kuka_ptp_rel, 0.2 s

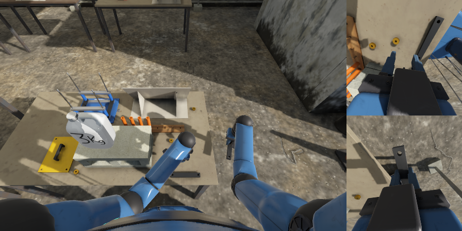R joints 16 17 71 0 -88 1, 518 -344 74, 0 0 -100, -29 -96 0, 23. L joints -40 10 88 -6 -97 -46, 421 -43 118, 8 6 -99, -99 -8 -9, 45. Torso joints 739. Base. Head 0 54. Camera 103 0 935, 58 0 -81, 0 -100 0

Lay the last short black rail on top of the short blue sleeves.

R: GRIP(0.0)
L: PTP_REL {A1 -3.34, A2 -1.13, A3 -0.88, A4 2.18, A5 1.70, A6 1.98}
